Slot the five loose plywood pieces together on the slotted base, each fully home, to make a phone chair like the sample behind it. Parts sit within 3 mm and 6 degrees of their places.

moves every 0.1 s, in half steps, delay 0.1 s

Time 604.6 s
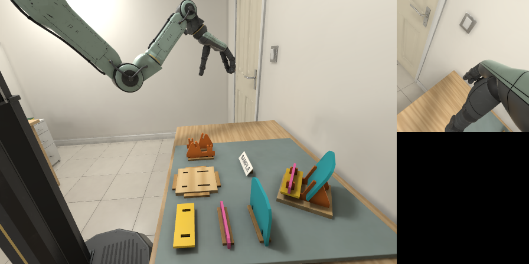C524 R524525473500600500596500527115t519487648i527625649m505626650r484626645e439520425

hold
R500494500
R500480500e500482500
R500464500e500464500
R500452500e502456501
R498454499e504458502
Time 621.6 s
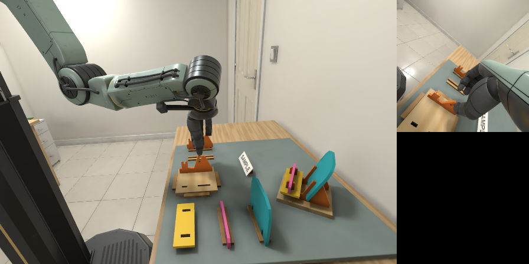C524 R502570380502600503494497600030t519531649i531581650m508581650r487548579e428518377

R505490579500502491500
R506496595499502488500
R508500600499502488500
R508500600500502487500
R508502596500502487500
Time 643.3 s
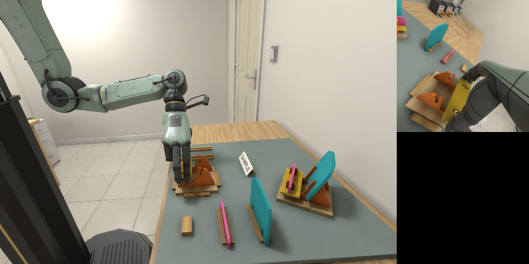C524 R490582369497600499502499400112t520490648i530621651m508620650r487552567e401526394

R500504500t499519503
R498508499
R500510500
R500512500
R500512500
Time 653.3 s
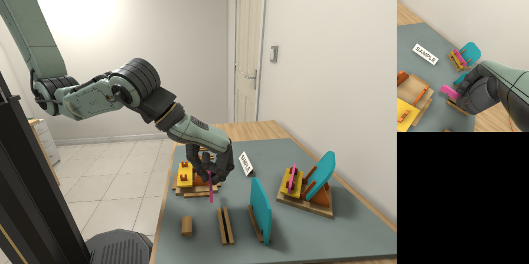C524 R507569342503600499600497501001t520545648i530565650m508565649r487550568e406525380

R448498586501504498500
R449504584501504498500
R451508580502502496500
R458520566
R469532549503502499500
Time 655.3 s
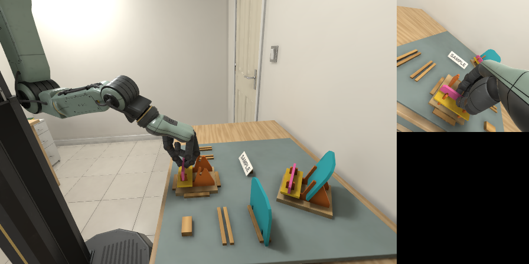C524 R489579370505600500600495505001t520545648i530565650m508565649r487552568e377527397

R500512500
R500512500
R500510500
R500508500
R500506500
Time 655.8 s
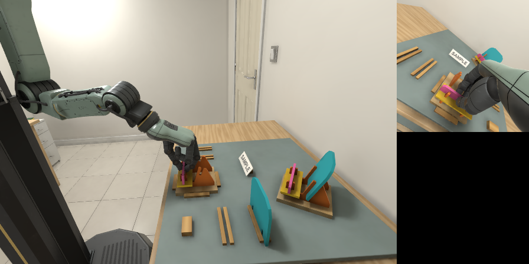C524 R489582370505600499600495505001t520545648i530565650m508565649r487552568e377527397

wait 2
Rt500509497i499495498m500495498
Rt500501500i500499500m500499500
Rt500499500i500501500m500501500
hold
Rt500500499i500501500m500501500
Rt500499500i500501500m500501500
Rt500496500i500504500m500504500
Rt500491501i500510500m500510500r500498505
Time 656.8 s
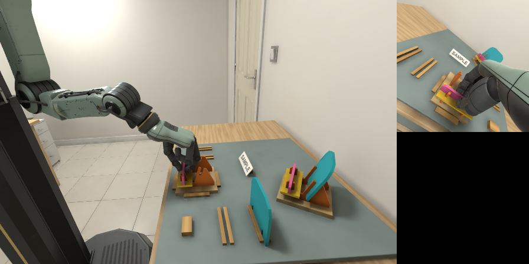C524 R489583370505600499600495505005t519543648i531567650m508567650r487552568e377527397

Rt500489501i500512500m500513500r500499506
Ri500510500r500499506
Rt500496500r500499506
Rt500499500r500498505
Rr500498504
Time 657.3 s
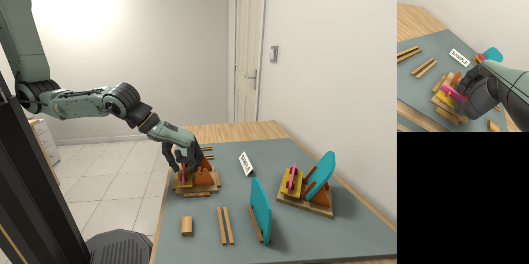C524 R489583370505600499600495504030t519531649i530580650m508580650r487550575e377527397

hold
R500494500r500500501
R500478500r500500501
R504462497
R513448488
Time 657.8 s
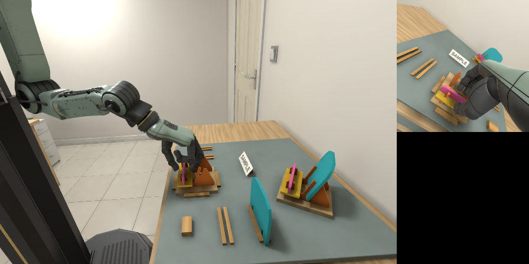C524 R489581370505600500600495504030t519531649i530581650m508580650r487548579e377527397

R529446474
R550462454501500503500
R569478438
R578482430501502503500
R579482428498502504500
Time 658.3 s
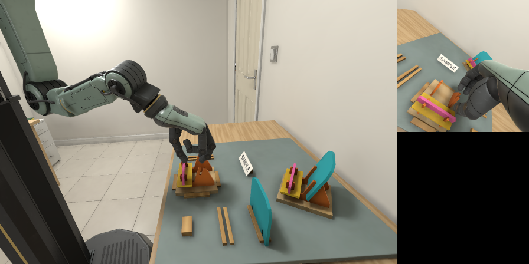C524 R500570361504600500600496504030t519531649i530581650m508580650r487548580e391527391

R579482428
R579482428499502502500
R579482428
R578482430499500502500
R574484434499500502500
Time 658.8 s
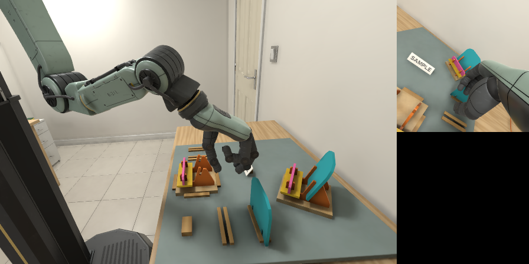C524 R522565341501600500600499503030t519531649i530581650m508580650r487548580e417521376

R561486446
R538490465
R517498484
R504508496
R500512500
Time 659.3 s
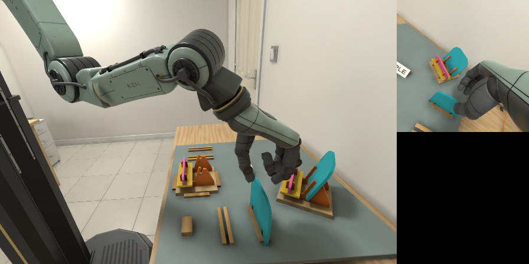C524 R536562328500600500600500503030t519531649i530581650m508580650r487548580e432513366

hold
hold
R499502502
hold
hold
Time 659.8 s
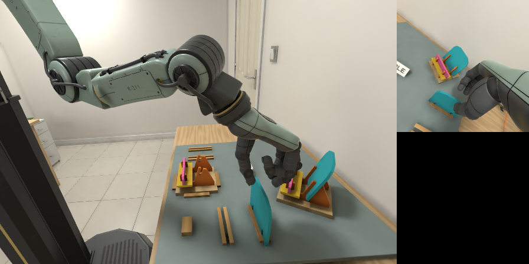C524 R536564328500600500600500503030t519531649i530581650m508580650r487548580e431513366

R502518501502502501500t500502500m500499500
R502540501t500503500
R500550500t501508498i500497499m500497499r500500498
R500550500t500501500i500501500m500499500r500500501
R500540500i500499500r500500501
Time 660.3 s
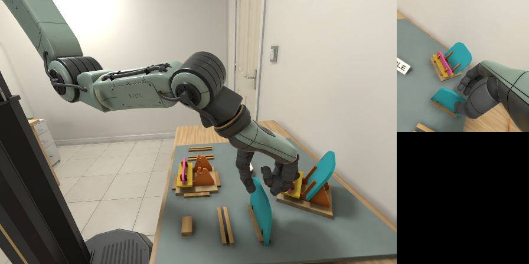C524 R536571328500600501600500502026t519535648i530580650m508579650r487548579e432513366

R500528500r500500501
R500514500
R500504500
hold
hold
Rt500504500i500498500m500497500
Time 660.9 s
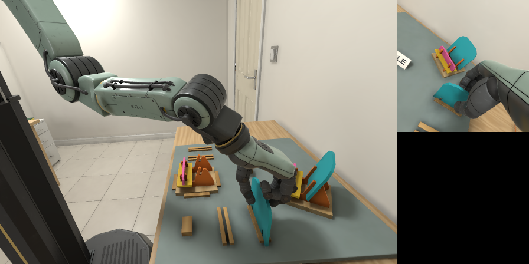C524 R536578328500600500600500502026t519534649i530579650m508579650r487548580e432513366

Rt500505500i500496500m500495500
Rt500505500m500495500
Rt500505500i500496500m500495500
Rt500505500i500496500m500495500
Rt500505500i500496500m500495500
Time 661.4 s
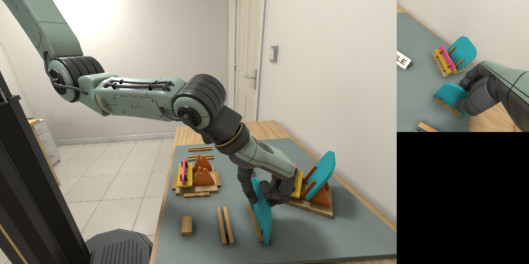C524 R536578328500600500600500502014t520540649i530574650m508572650r487548580e432513366

Rt500505500i500496500m500495500
Rt500505500i500496500m500495500
Rt500505500i500496500m500495500
Rt500500499i500496500m500500499
Ri500496500
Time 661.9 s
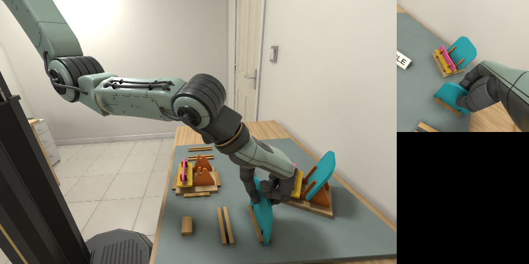C524 R536578328500600500600500502004t520545650i531568650m508567651r487548580e432513366

Rt500500499
Rt501510498i500498499m500495499r500500499
Rt501517496i499496498m499492498r500500496
Rt502521493i498493497m499490496
Rr500500496
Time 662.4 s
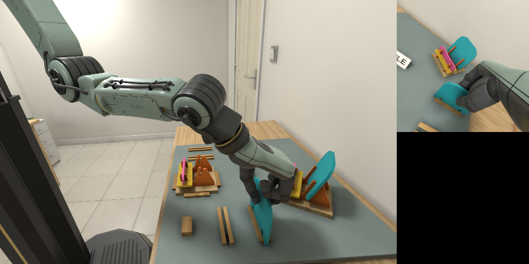C524 R536578328500600500600500502001t520547649i531567650m508567650r487548577e432513366

R500494500i498492497m499489495r500500497
R500480500r500500497
R496466503499500502500r500500497
R493454510r500501497
R486458529499500506500
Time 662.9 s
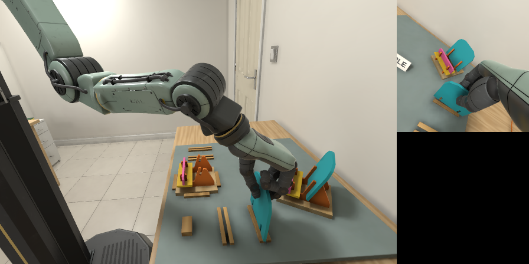C524 R535573329500600500600500502001t520547649i530567650m508566650r487548572e431513366

R475470550501502512500r500501497
R466478568499504515500
R458480579498502517500
R455480585500502518500r500501498
R455480585502504519500
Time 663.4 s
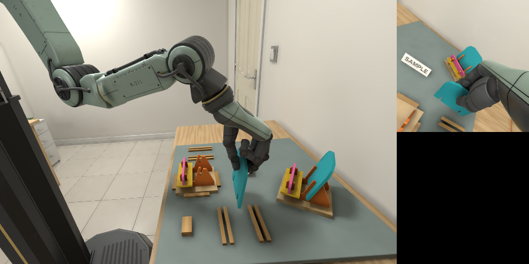C524 R526565345489599499599511500000t520547649i530567650m508566650r487550569e426518374

R455480585500504518500
R456480583499502520500
R462482575500502518500t501518494r500501500
R470486559502502514500
R479494537502500510500
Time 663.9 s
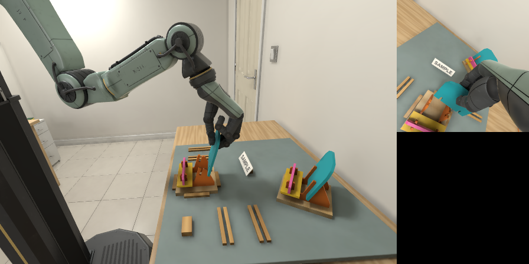C524 R514560366474597499597526497001t520547649i530567650m508566650r487551567e420521383

R489502517502500505500
R496504504
R499502502
hold
hold
R499500502502494501500
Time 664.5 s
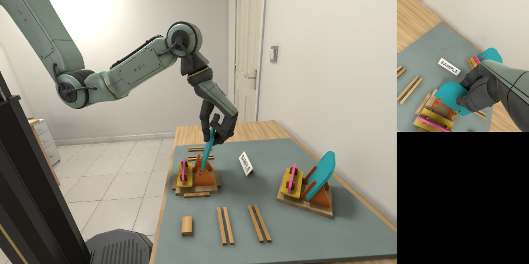C524 R511560370471596499596529497001t519547649i530567650m508566650r487552567e419522385

R497500501504488502500
R497502501504486502500
R496502500504486502500
R495504502
R496508500
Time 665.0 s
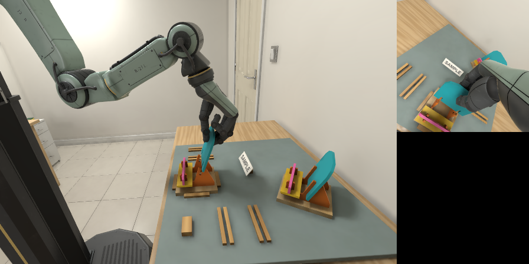C524 R511560370470595499595531507001t519547649i530567650m508566650r487552567e420521384

R495516502
R493520501
R493518501
R494516499
R494516499
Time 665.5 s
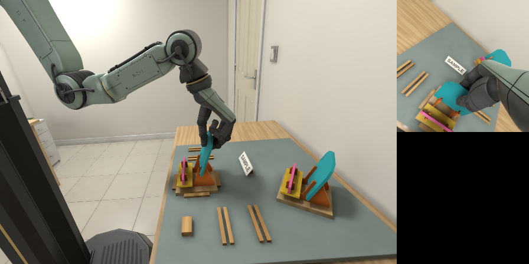C524 R509564370469595499595531508001t519547649i530567650m508566650r487552567e418522385

R493516501
R493518501
R493522501t500517494m500489494
R493520501
R494514499
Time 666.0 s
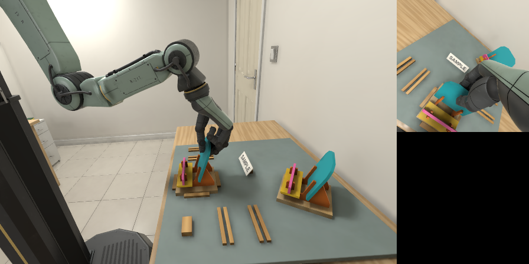C524 R507569370469595499595531508001t519547649i530567650m508566650r487552567e415523385

R496508498
hold
R499500502
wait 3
Rt500509497i500496498m499494497
R500502500t501500500i500499500m500499500
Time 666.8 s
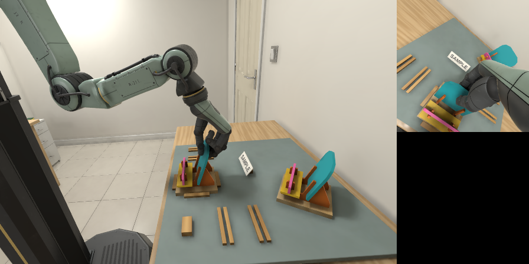C524 R506571370470595499595530508001t520546649i531567650m509566650r487552567e414523385

Rt500499500i500501500m500501500
hold
Rt500500499i500501500m500501500
Rt500499500i500502500m500501500
Rt500495500i500506500m500505500r500500501
Rt500491500i500508500m500509500r500498505
Rt500490500i500510500m499511500r500499506
Rt500490500i500511500m499511500r500499506
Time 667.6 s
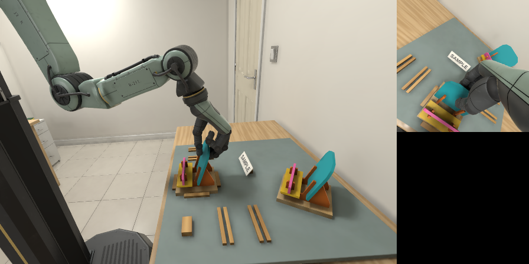C524 R506571370469595499595531508014t520540649i530574650m509572650r487551569e414523385

Rt500492500m499508500r500499506
Ri500504500r500499505
Rr500499504
hold
R502492501
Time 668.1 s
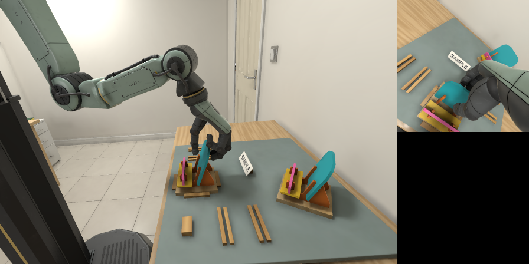C524 R506571370469595499595531508036t520529649i530584650m508584650r487549578e414523385

R506478501
R510464498499500497500
R511456496500500496500
R504446491501502489500
R496434482500504478500
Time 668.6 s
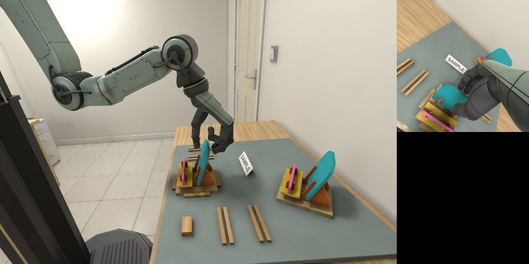C524 R508565370471596499595529508036t520529649i530584650m508584650r487549579e416523385

R488426478501504471500
R485422477502506470500
R488434478500506473500
R492456485500504482500
R496476494500502491500
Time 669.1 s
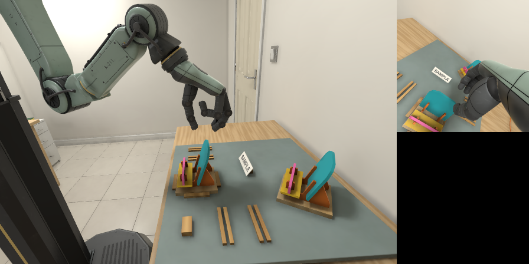C524 R507545365496600500600504504036t520529649i530584650m508584650r487549579e407525385

R499490497
hold
R501500498500500500500
hold
R500500500
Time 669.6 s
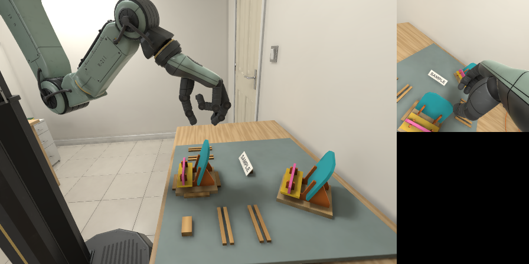C524 R507542364500600500600500503036t520529649i530584650m508584650r487549579e406525385

hold
hold
hold
hold
hold
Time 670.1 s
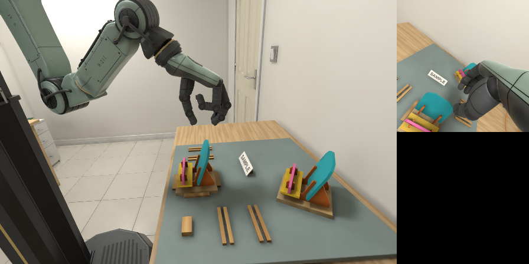C524 R507542364500600500600500503036t520529649i530584650m508584650r487549579e406525385

done
